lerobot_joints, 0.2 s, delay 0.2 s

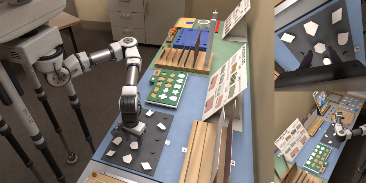R joints -54 93 97 127 92 83 28, 619 -62 44, 0 0 -100, -98 19 0, 52. Torso joints 647. Base. Camera 896 -564 786, -33 70 -63, 93 37 -8
{"j1.pos": -53.8, "j2.pos": 92.7, "j3.pos": 97.1, "j4.pos": 127.0, "j5.pos": 92.3, "j6.pos": 82.7, "j7.pos": 27.7, "grip.pos": 47, "t1.pos": 646.7, "forward.pos": 0.0, "left.pos": 0.0, "turn_left.pos": 0.0}

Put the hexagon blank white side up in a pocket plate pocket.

{"j1.pos": -53.9, "j2.pos": 92.1, "j3.pos": 98.0, "j4.pos": 126.9, "j5.pos": 93.3, "j6.pos": 82.0, "j7.pos": 27.8, "grip.pos": 47, "t1.pos": 646.7, "forward.pos": -0.1, "left.pos": 0.0, "turn_left.pos": 0.0}
